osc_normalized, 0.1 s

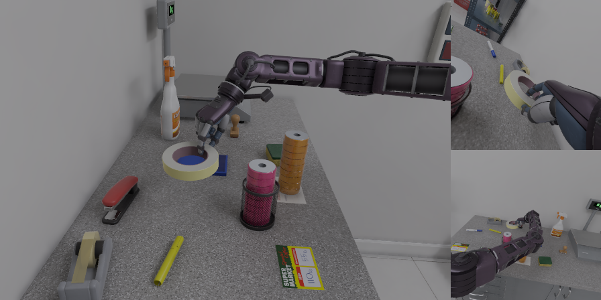R 634 -272 147, 7 7 -100, 69 72 10, 0, tips 15 48 99, 19 79 104, 5 37 62, -8 34 56, -18 33 50. Camera 594 453 499, 1 -90 -44, -100 -4 5

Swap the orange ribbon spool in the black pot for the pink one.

[-0.096, 0.018, 0.085, -0.014, 0.020, 0.026, 0.99, 0.000, 0.000, 0.000, 0.000, 0.000, 0.000, 0.000, 0.000, 0.000, 0.000, 0.000, 0.000, 0.000, 0.000, 0.000]
